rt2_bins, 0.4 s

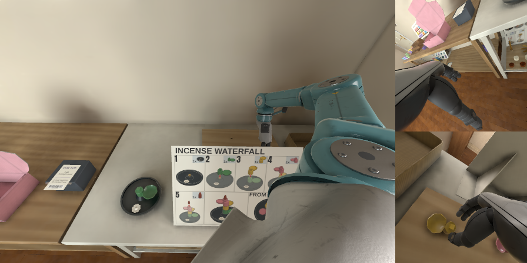R 240 -638 81, -1 -25 -97, -51 83 -21, 41, tips 16 19 124, 24 75 125, 6 75 125. L 264 312 65, -6 0 -100, -100 0 6, 96, tips 15 12 123, 21 -106 124, 4 -106 125. Base. Head -45 42. Camera 117 -60 619, 52 -53 -67, -71 -70 0

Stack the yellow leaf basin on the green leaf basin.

0 127 128 121 129 128 128 145 128 128 128 128 128 128 128 128 128 128 128 128 128 128 128 0 128 128 128 128 128 128 128 128 128 128 128 128 128 128
